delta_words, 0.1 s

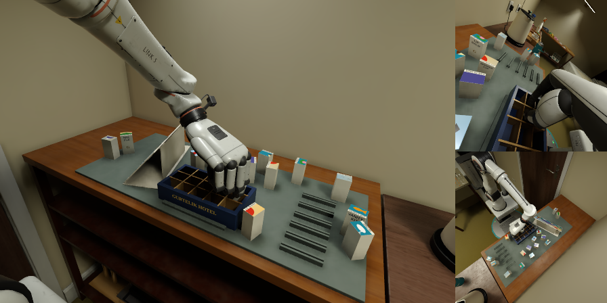R 21 377 498, 6 100 -6, 80 -9 -59, 0, tips 22 50 176, 23 84 178, 9 60 100, -14 57 89, -31 57 81. Base. Camera 436, 2 46 89, 100 -5 0

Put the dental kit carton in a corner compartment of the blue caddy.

R right 1 up 25 open 9t500492501i499508500m500500502r500500503l500500501 B500500500
